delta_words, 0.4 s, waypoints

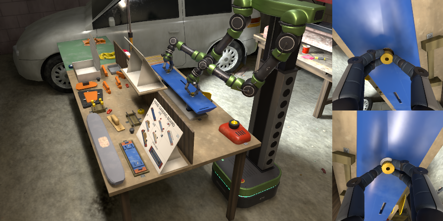R 5 1015 2192, 0 100 0, 72 0 70, 16, tips 0 -18 145, 12 16 147, -12 14 146. L 178 1015 1797, 0 100 0, -100 0 5, 16, tips 0 17 144, 12 -15 146, -12 -17 146. Base. Camera 1154, -1 54 84, 100 1 0

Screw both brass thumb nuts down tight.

R right 0 cw 1 open 8t500495500i500505500m500505500 L right 1 up 1 cw 1 open 7t500504500i500496500m500496500 B500500500
